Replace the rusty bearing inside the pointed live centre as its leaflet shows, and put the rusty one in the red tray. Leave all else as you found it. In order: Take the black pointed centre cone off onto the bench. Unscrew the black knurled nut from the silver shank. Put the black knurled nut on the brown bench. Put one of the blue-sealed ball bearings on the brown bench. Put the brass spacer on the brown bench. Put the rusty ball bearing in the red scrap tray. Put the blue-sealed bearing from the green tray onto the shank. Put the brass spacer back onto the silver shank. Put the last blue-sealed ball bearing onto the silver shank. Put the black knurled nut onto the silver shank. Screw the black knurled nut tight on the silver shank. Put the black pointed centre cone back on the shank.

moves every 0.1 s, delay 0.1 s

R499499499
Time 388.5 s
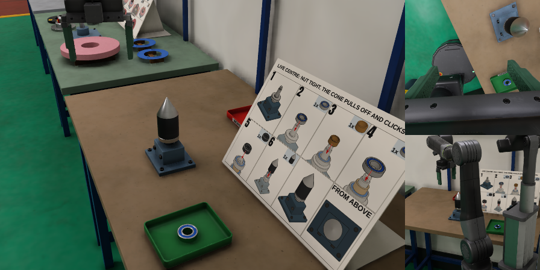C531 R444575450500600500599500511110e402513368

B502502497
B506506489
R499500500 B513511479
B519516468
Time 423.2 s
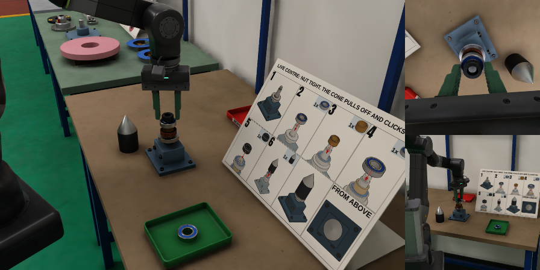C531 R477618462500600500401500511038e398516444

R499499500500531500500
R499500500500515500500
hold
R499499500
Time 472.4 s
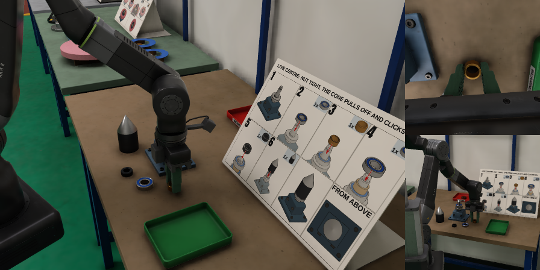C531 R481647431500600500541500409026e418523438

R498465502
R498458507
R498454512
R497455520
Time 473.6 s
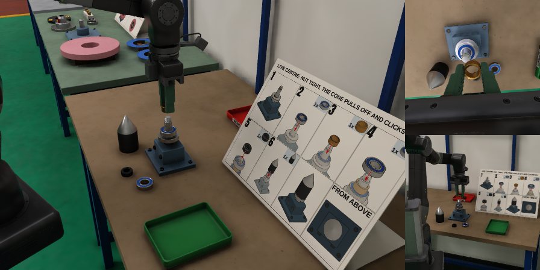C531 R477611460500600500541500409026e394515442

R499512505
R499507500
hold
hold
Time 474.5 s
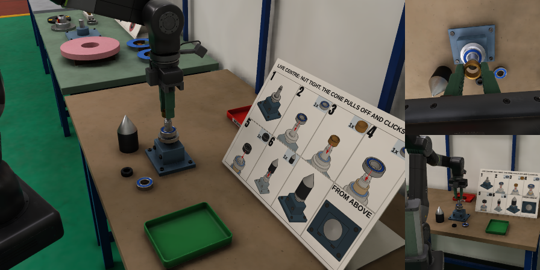C531 R477616462500600500541500409026e397515444

R499505500500500499500
R499505500
R499504500
R499504500
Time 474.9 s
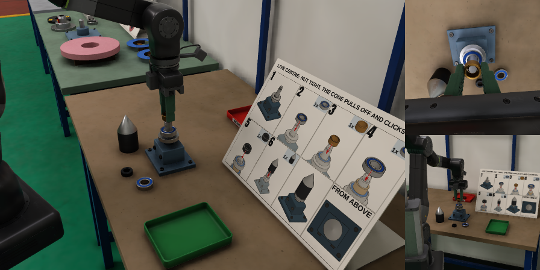C531 R477618462500600500541500409026e398516444

R499505500
R499505500
R499505500
R499505500
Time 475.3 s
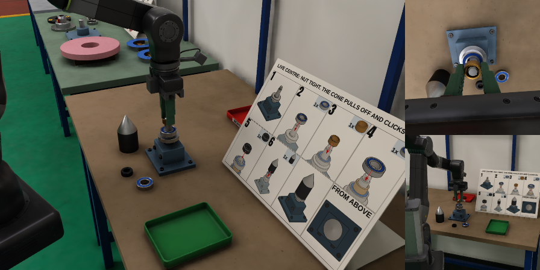C531 R477621462500600500541500409026e399516444

R499505500
R499504500
R499504500
R499505500
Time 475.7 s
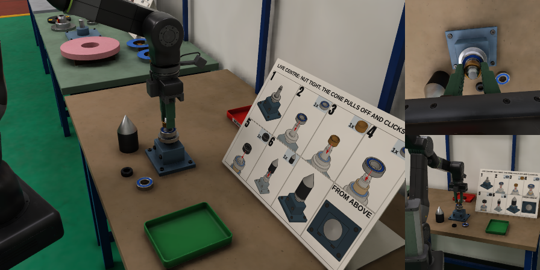C531 R477623462501600500541500409026e400516445

R499505500
R499505500
R499503500
hold
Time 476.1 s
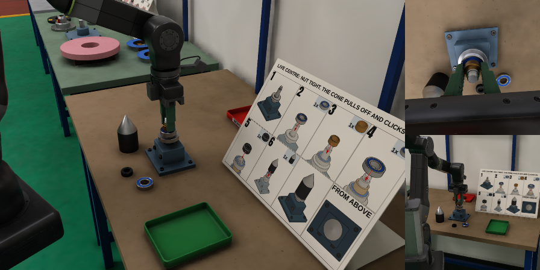C531 R477625462501600500541500409026e401517445

hold
hold
R499500500500500500516
hold
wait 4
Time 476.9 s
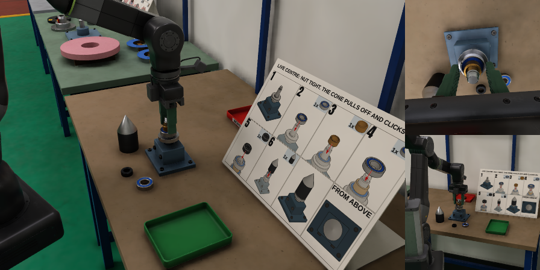C531 R477625462500600500541500409042e401517446

R499495499
R499487499
R499479500
R499474500
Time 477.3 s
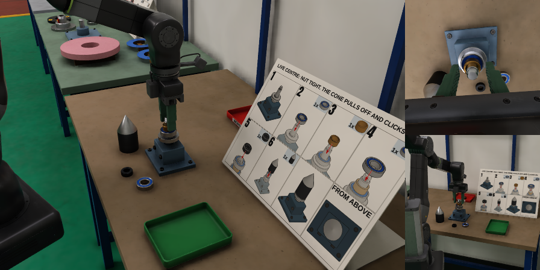C531 R477622462500600500541500409042e400516445

R497473495500500500517
R493475487
R487486476
R481502464
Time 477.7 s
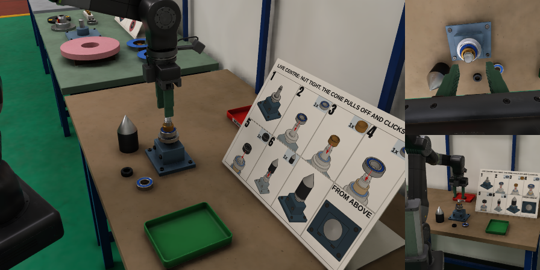C531 R475611459500600500541500409042e394514442

R479517460
R480527462
R483535468
R487540475
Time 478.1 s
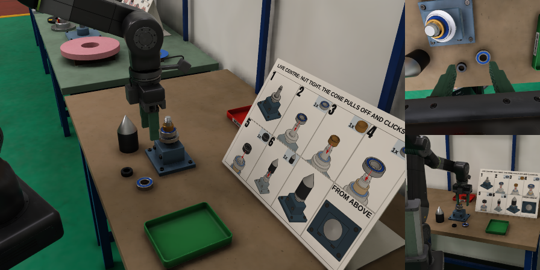C531 R467620442500600501541500409059e388513437

R491541482
R494537489
R496530494
R498523498
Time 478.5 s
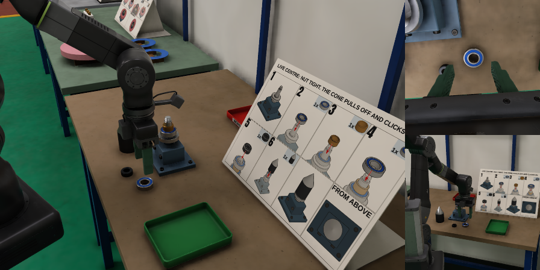C531 R464637435500600500541500409059e395514437

R499515499
R499506500
hold
hold
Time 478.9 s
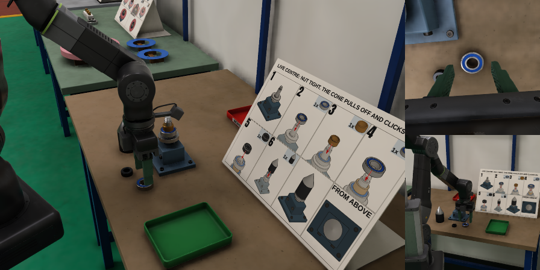C531 R464642435500600500541500409059e401516438

hold
R500508500
R500515500
R500517501
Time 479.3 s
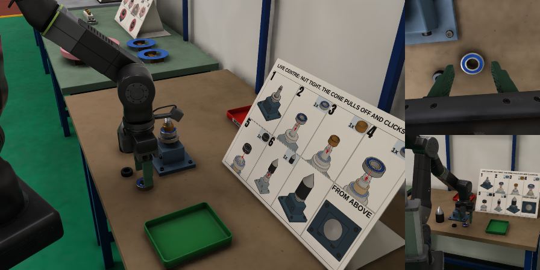C531 R464644435500600500541500409059e401516438

R499514501
R499508500
R499503500
hold
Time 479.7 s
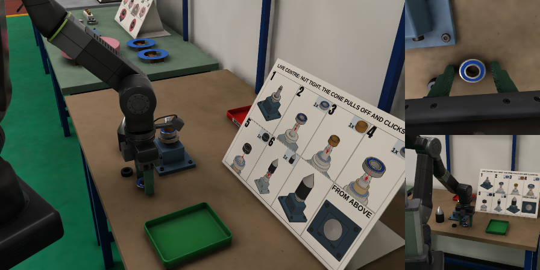C531 R464649435500600500541500409059e407518439

R499499500500500500460
R499499500500500500460
R499499500500500500460
hold
R500500500500500500460
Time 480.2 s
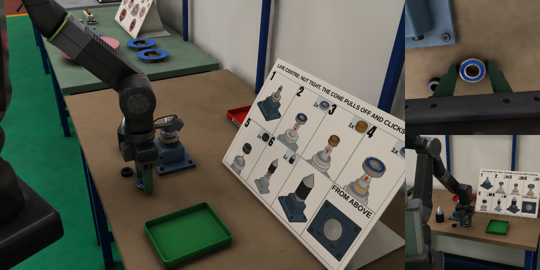C531 R464649435500600500541500409041e407518439

R500500500500500500490
R499500500500500500490
R499500500500500500490
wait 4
R499492501
R499483501
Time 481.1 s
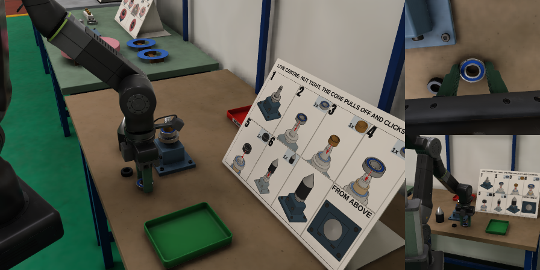C531 R464649435500600500541500409041e407518439

R500473501
R500466502
R502459505
R504455510
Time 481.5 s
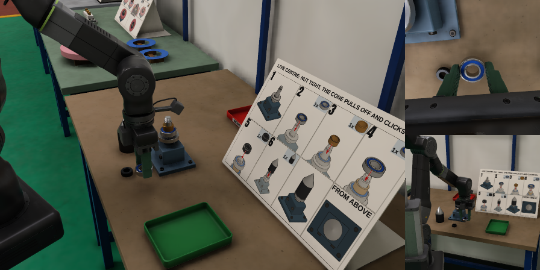C531 R464637436500600500541500409041e398515438

R507455517
R510458523
R514463529
R517469533
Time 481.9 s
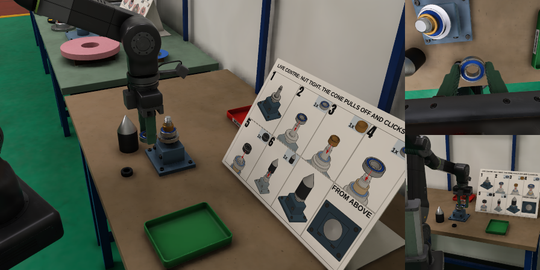C531 R468618444500600500541500409041e388513437

R517478535
R516488534
R513500529
R510509521
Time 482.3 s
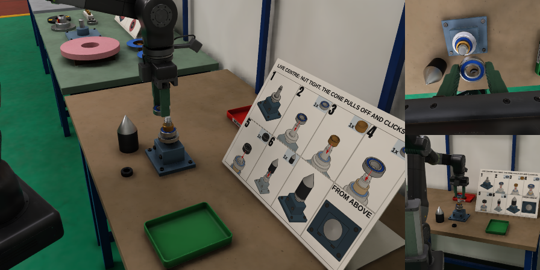C531 R475610458500600500541500409041e391514440

R505512511
R502511504
R499507500
hold
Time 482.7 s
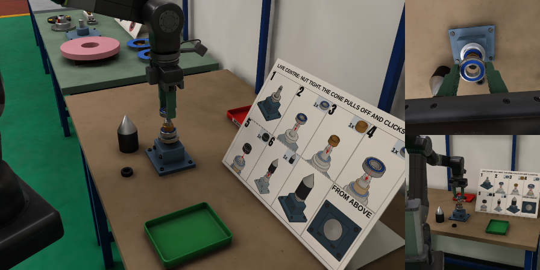C531 R477615462500600500541500409041e396515443

hold
hold
R500500500
R500502500
R499504500
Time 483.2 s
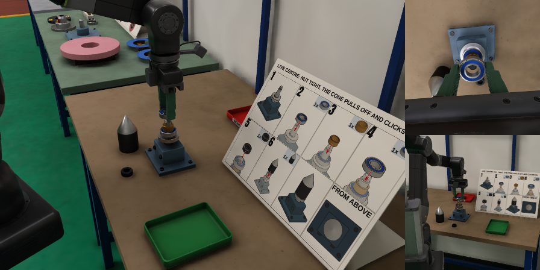C531 R477616462500600500541500409041e397515444

R499505500
R499505500
R499505500
R499504500
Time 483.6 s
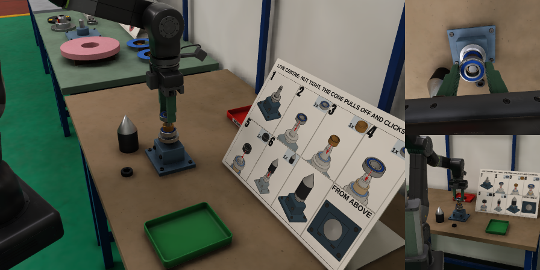C531 R477618462500600500541500409041e398516444

R499504500
R499504500
R499505500
R499505500
